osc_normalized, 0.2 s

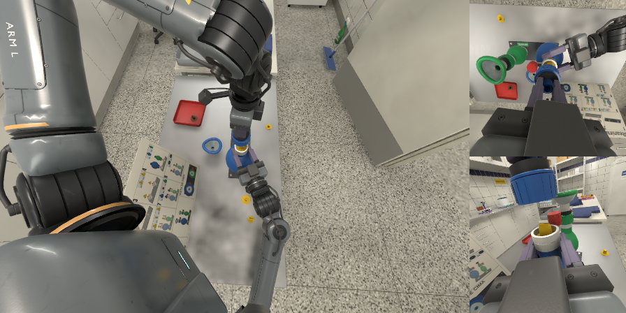R 383 224 953, 33 94 0, 94 -33 0, 47. L 384 227 1086, 0 1 -100, -79 -61 -1, 20. Base. Head 49 67. Camera 198 44 1507, 25 29 -92, 76 -65 0

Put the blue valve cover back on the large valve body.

[0.000, 0.000, 0.000, 0.000, 0.000, 0.000, 0.22, 0.000, -0.025, -0.103, -0.003, -0.001, 0.128, 0.99, 0.000, 0.000, 0.000, 0.000, 0.000]
